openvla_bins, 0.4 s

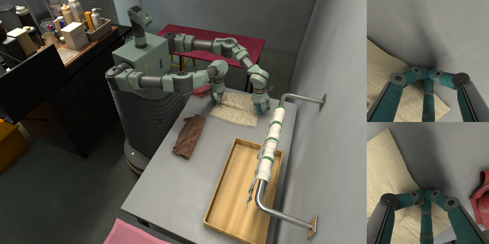R 201 -129 1440, 4 68 73, -11 -72 68, 1, tips 0 -14 145, 4 -1 147, -6 0 147. L 442 -55 1360, 24 73 65, 88 12 -46, 0, tips 0 9 145, 7 -2 145, -7 -2 145. Base. Camera 1769, -4 -68 -73

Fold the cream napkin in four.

130 129 127 128 128 128 0 128 128 128 128 128 128 128 128 128 126 128 129 128 128 128 0 128 129 128 128 128 128 127 127 128 128 128 128
